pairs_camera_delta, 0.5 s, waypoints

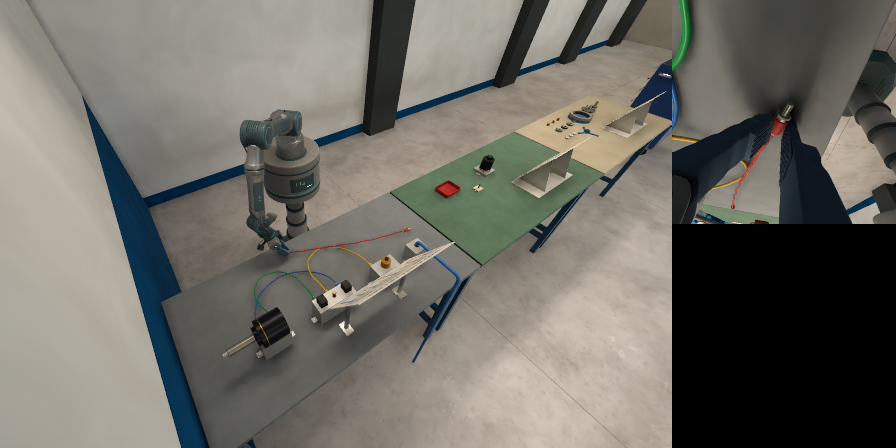R -254 132 1506, 36 54 76, -36 -67 65, 14. Base. Camera 1196, 2 -69 -72

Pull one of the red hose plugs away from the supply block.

position x=-1 y=-8 z=-7 rotation rx=+0.1 ry=+0.0 rz=+0.0 grip=+14 | base forward=+0 left=+0 turn_left=+0.0
